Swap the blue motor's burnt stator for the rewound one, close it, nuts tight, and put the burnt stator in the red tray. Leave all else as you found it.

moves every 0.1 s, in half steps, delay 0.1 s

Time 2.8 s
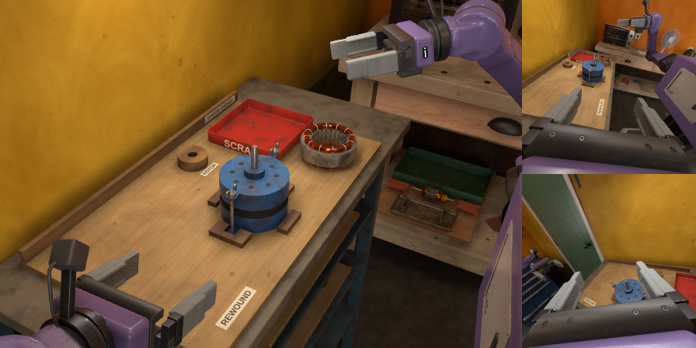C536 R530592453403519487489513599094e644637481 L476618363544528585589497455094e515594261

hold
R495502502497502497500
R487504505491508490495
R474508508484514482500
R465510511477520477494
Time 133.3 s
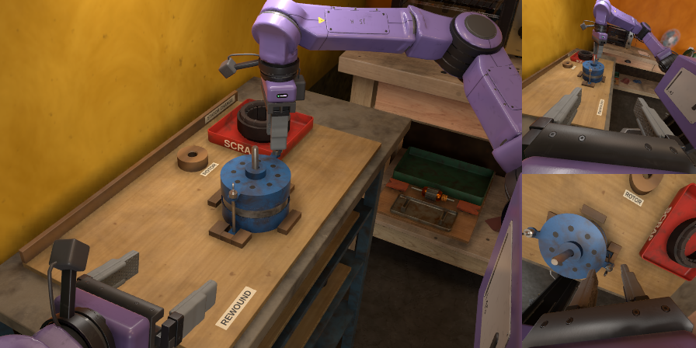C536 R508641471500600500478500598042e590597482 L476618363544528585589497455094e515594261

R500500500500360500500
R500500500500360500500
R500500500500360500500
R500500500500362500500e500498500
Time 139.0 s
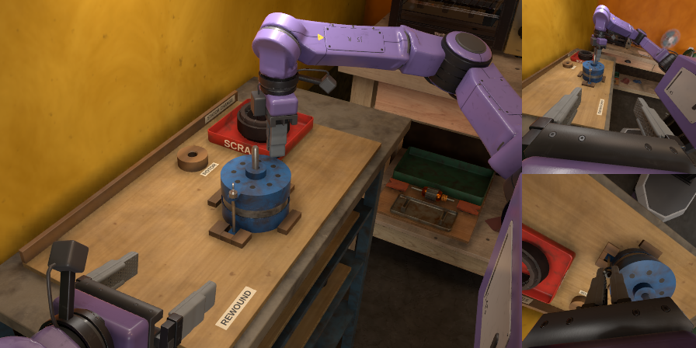C536 R508648471500600500516500401012e590607485 L476619362544528585589497455094e515594261

R503500503500540500500
hold
hold
R503500503498512499500
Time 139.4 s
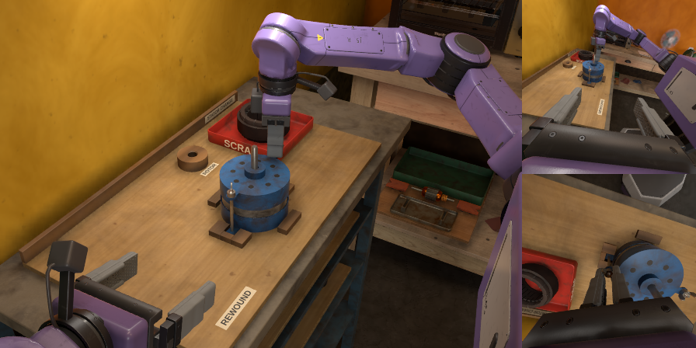C536 R508648471499600500493500400016e589608486 L476619363544528585589497455094e515594261

hold
hold
hold
R505500504500510500526
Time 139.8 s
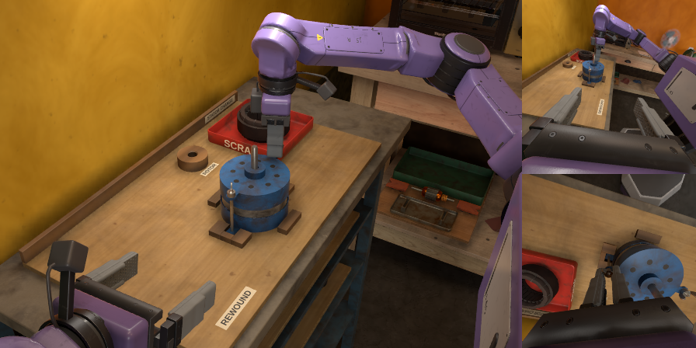C536 R508648471500600500493500400016e589608485 L476619363544528585589497455094e515594261

hold
hold
hold
R499486497500498500500
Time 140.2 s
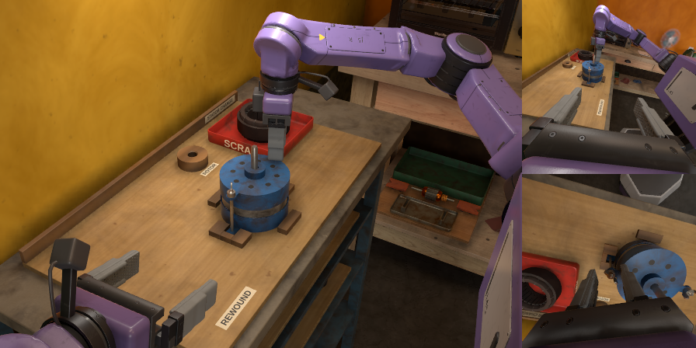C536 R508648472500600500489500401042e590608486 L476618363544528585589497455094e515594261

R499460497500490500500
R503434497502478501500
R513416499505470504500
R526418501510468511508
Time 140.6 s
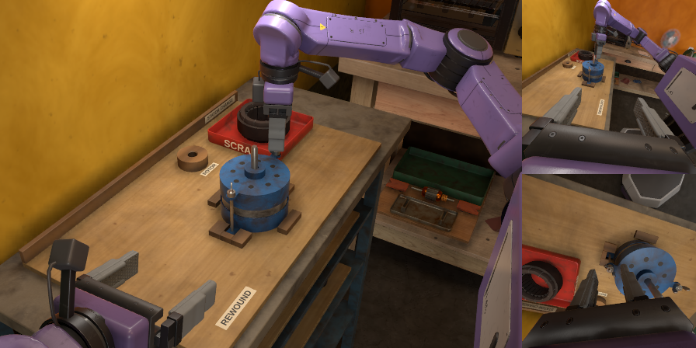C536 R508641472499600500496500400042e589606485 L476619363544528585589497455094e515594261

R539430500515468520500
R550446500519470526505
R555454498522472529500
R555460498522474529505
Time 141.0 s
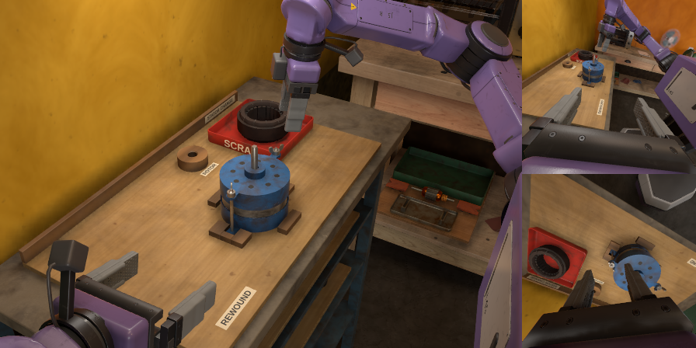C536 R515629472487599508514510402055e597603486 L476619363544528585589497455094e515594261

R549464498519476526500
R540470498517480521500
R529478498513486515500
R521486498509492510500
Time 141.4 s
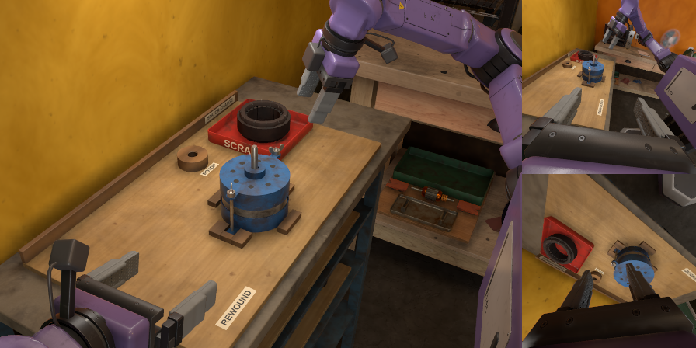C536 R523623471470594516524524406060e610607488 L476618363544528585589497455094e515594261

hold
hold
hold
hold
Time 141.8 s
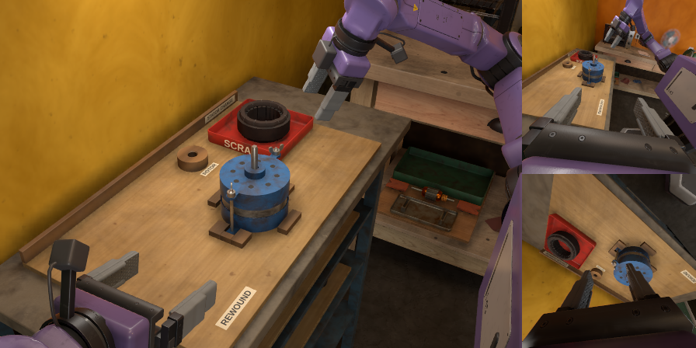C536 R525622471467593518526527407060e613608488 L476619363544528585589497455094e515594261

hold
hold
hold
hold
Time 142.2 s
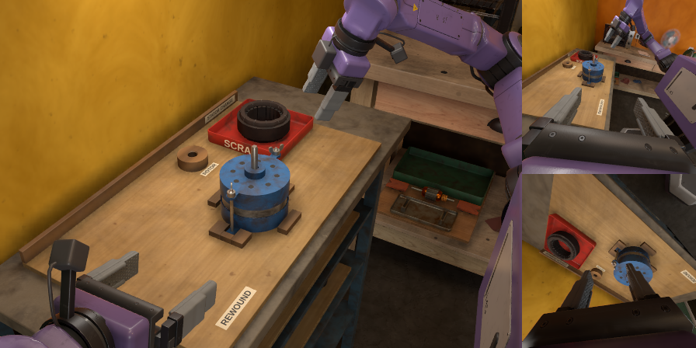C536 R525622471467593518526527407060e613608488 L476619363544528585589497455094e515594261

hold
hold
hold
hold
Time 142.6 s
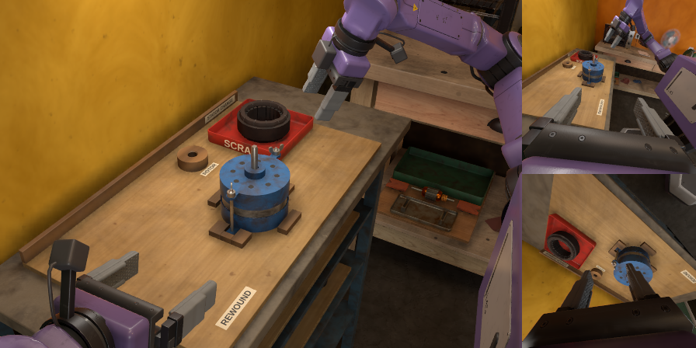C536 R525622471467593518526527407060e613608488 L476619363544528585589497455094e515594261

done
